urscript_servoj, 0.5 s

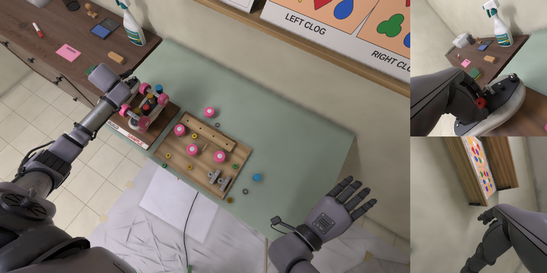R joints -26 0 136 123 21 -151, 444 -256 299, 75 -49 -44, 58 16 80, 96, tips 15 -12 123, 26 105 124, 5 106 125, -16 106 122, -40 102 103. L joints 0 40 87 4 -75 75, 421 618 139, 0 0 -100, -31 -95 0, 24, tips 16 -25 124, 22 -65 126, 5 -65 125, -11 -40 66, -27 -37 59. Torso joints 602. Base. Head 33 69. Camera 207 30 869, 30 20 -93, 54 -84 0
servoj([-0.4609, 0.0085, 2.3731, 2.1552, 0.3657, -2.6348]) # right
rq_move(0) # right
set_thumb([0.015, -0.012, 0.123]) # right
set_index([0.026, 0.105, 0.124]) # right
set_middle([0.005, 0.106, 0.125]) # right
set_ring([-0.016, 0.106, 0.122]) # right
set_little([-0.040, 0.102, 0.103]) # right
servoj([-0.0087, 0.6909, 1.5098, 0.0690, -1.3168, 1.3167]) # left
rq_move(190) # left
set_thumb([0.016, -0.025, 0.124]) # left
set_index([0.022, -0.065, 0.126]) # left
set_middle([0.005, -0.065, 0.125]) # left
set_ring([-0.011, -0.040, 0.066]) # left
set_little([-0.027, -0.037, 0.059]) # left
set_torso([0.602])
set_base([0.000, 0.000, 0.0000])
set_head([0.5745, 1.2011])

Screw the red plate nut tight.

servoj([-0.4605, 0.0104, 2.3736, 2.1540, 0.3675, -2.6338]) # right
servoj([-0.2559, 0.9497, 1.5857, 0.5158, -0.7886, 0.7494]) # left
rq_move(204) # left
set_thumb([0.015, -0.025, 0.124]) # left
set_index([0.022, -0.057, 0.125]) # left
set_middle([0.005, -0.059, 0.125]) # left
set_head([0.5719, 1.2002])
